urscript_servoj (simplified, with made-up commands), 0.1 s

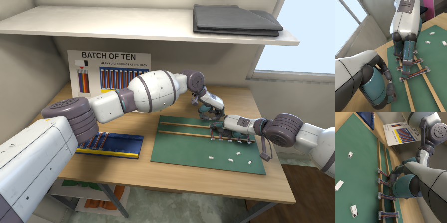R joints 57 69 -57 116 48 -27 -8, 660 -280 30, 42 -6 -90, 53 83 20, 0, tips 44 96 117, 43 129 152, 8 49 80. L joints 91 11 -80 71 87 -56 -33, 736 -210 26, -3 0 -100, -7 100 1, 3, tips 24 -41 133, 27 -73 136, 9 -55 78. Torso joints 468. Base. Head 0 46. Camera 202 0 630, 70 0 -72, 0 -100 0
right: servoj([0.9992, 1.2075, -0.9940, 2.0244, 0.8418, -0.4774, -0.1483])
right: rq_move(255)
right: set_thumb([0.044, 0.096, 0.117])
right: set_index([0.043, 0.129, 0.152])
right: set_middle([0.008, 0.049, 0.080])
left: servoj([1.5801, 0.1889, -1.4041, 1.2445, 1.5195, -0.9727, -0.5807])
left: rq_move(248)
left: set_thumb([0.024, -0.041, 0.133])
left: set_index([0.027, -0.073, 0.136])
left: set_middle([0.009, -0.055, 0.078])
set_torso([0.468])
set_base([0.000, 0.000, 0.0000])
set_head([-0.0010, 0.7980])

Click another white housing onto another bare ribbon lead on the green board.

right: servoj([1.0084, 1.2001, -0.9879, 2.0308, 0.8298, -0.5153, -0.1368])
right: set_thumb([0.045, 0.096, 0.118])
right: set_index([0.041, 0.131, 0.152])
left: servoj([1.5795, 0.1894, -1.4042, 1.2454, 1.5193, -0.9721, -0.5803])
left: rq_move(255)
left: set_thumb([0.025, -0.048, 0.130])
left: set_index([0.028, -0.067, 0.133])
left: set_middle([0.009, -0.055, 0.079])
